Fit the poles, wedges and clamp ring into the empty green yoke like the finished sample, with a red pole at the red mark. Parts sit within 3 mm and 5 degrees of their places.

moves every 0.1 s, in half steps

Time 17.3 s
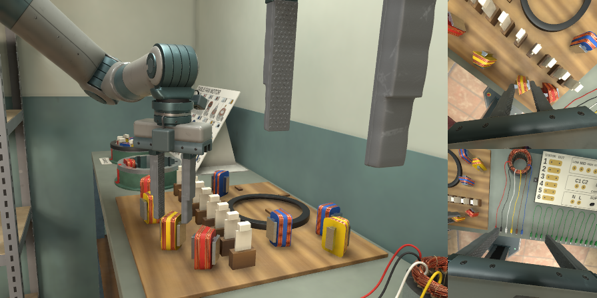C512 R518515323500600500536500407128e521457239 L477567405500600500594500466037e428508474

L498500499500500500463
L497500500
L497496500
L497482500
L496462505
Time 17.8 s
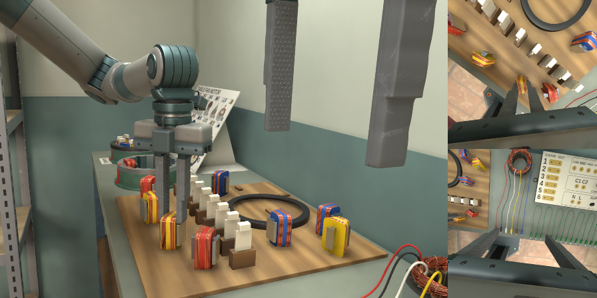C512 R518515323500600500536500407128e521457239 L477567405500600500594500466024e428508474

L491432521
L480410545e496432550
L468406577500498500500e471408576
L458418604500496500500e439402589
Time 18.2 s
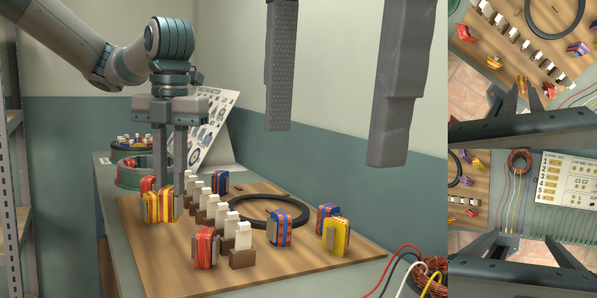C512 R518515323500600500536500407128e521457238 L475554411500600500594500466024e427499481

L446446625500494500500e399416588
L442472640e371428582
L438490645500496500500e358432569
L438496645500494500500e353432558
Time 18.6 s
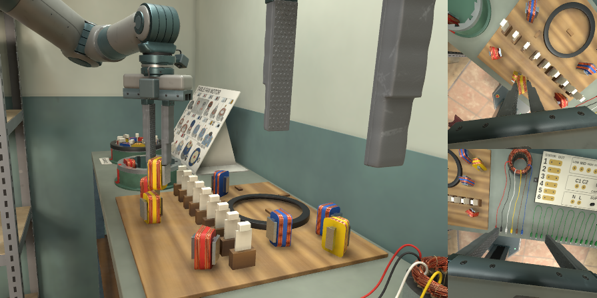C512 R518515323500600500536500407128e521457238 L465548434500600499595500468024e407485496

L440496646503494500500e356436545
L440496646503494500500
L440496646503494500500
L440496646503494500500
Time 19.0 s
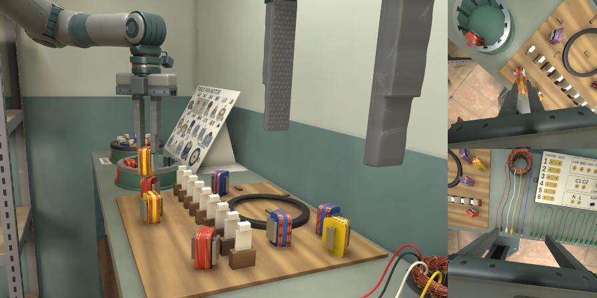C512 R518515323500600500536500407128e521457238 L455548460500600500596500472024e382473502

L440496643502494501500
L440496643502494501500
L440498643
L440498643503494500500
